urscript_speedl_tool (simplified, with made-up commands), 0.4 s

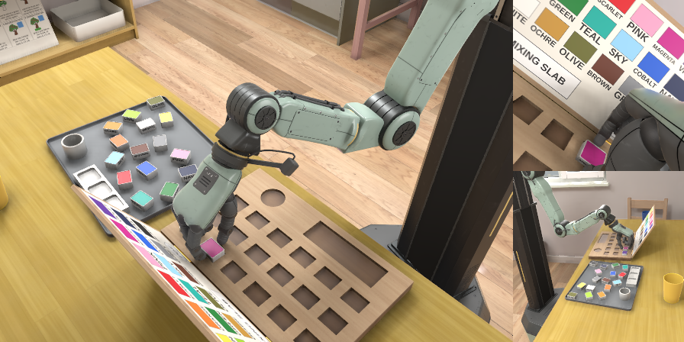R -80 699 549, 0 100 0, -72 0 -69, 18, tips 19 30 149, 20 80 150, 8 54 78, -13 50 70. Base. Camera 1607, 0 68 73, 100 0 0

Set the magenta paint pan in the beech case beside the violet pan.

speedl(in_tool([0.000, -0.001, -0.007, 0.00, 0.00, 0.00]), a=5)
rq_move(205)
set_thumb([0.000, 0.002, 0.000])
set_index([0.000, 0.006, 0.000])
set_middle([0.000, 0.000, 0.000])
set_ring([0.000, 0.000, 0.000])
set_base([0.000, 0.000, 0.000])
